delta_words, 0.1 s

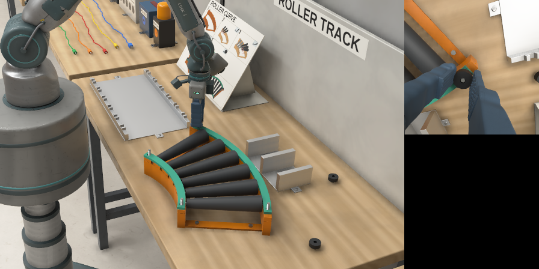R 10 905 1560, -1 100 1, 13 -1 99, 26. Base. Camera 1838, 1 52 85, 100 -3 0

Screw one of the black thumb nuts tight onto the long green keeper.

R right 5 up 1 near 6 tipnear 1 cw 31 close 26 B500500500
